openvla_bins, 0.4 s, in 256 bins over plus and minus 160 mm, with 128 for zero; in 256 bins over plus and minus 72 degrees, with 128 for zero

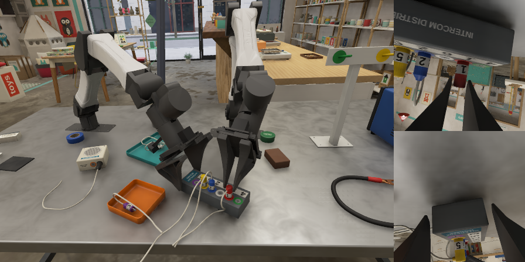R -23 121 563, 53 85 4, 58 -40 71, 75. L 73 116 473, -40 83 -39, 87 21 -45, 19. Camera 1188, -4 -89 -46

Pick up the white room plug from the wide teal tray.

105 76 138 128 102 125 111 129 109 124 126 129 128 63
